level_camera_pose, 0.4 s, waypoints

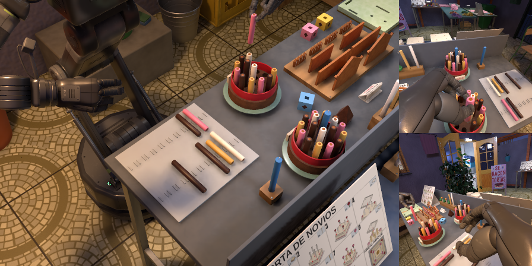R -215 775 749, 47 61 64, 88 -28 -37, 24, tips 15 27 124, 23 66 126, 7 66 125, -10 40 66, -21 39 60. L 167 844 1106, -49 77 -40, -63 0 78, 2, tips 16 -35 124, 16 -59 125, 7 -45 63, -10 -43 56, -21 -40 52. Base. Camera 1932, 0 79 62, 100 0 0
R446694437547561564588472463024t500500500i500500500m500500500r500500500l500500500 L542711527451577460437500578002t500500500i500500500m500500500r500500500l500500500 B500500500

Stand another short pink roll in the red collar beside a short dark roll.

Rm500499500 L542735526452578459437502578000t501489497i502511496l500499500
